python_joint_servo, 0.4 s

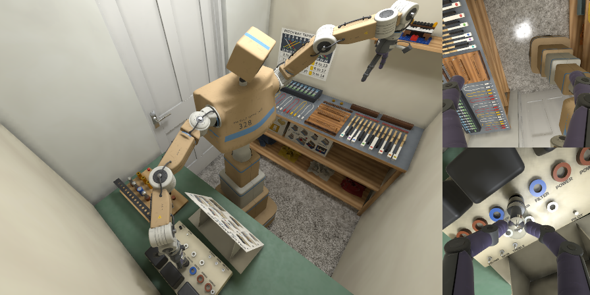R joints 63 69 -75 46 -77 2 -88, 300 -646 181, -1 2 -100, -90 44 2, 19, tips 0 -18 145, 0 18 146. L joints 148 2 147 45 -45 113 -163, 388 436 696, 0 0 -100, 0 -100 0, 126, tips 0 75 146, 0 -74 147. Torso joints 677. Base. Camera 679 -614 1227, -55 37 -74, 62 78 -7
right.servo_j([1.097, 1.209, -1.316, 0.802, -1.336, 0.028, -1.536])
right.gripper.move(0.019)
right.move_thumb(0.000, -0.018, 0.145)
right.move_index(0.000, 0.018, 0.146)
left.servo_j([2.583, 0.030, 2.557, 0.784, -0.786, 1.968, -2.840])
left.gripper.move(0.126)
left.move_thumb(0.000, 0.075, 0.146)
left.move_index(0.000, -0.074, 0.147)
torso.move(0.677)
base.move(0.000, 0.000, 0.000)

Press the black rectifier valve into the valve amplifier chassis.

right.servo_j([1.059, 1.168, -1.333, 0.737, -1.287, 0.056, -1.567])
right.gripper.move(0.004)
right.move_thumb(0.000, -0.001, 0.139)
right.move_index(0.000, -0.010, 0.133)
left.servo_j([2.583, 0.030, 2.557, 0.785, -0.786, 1.968, -2.840])
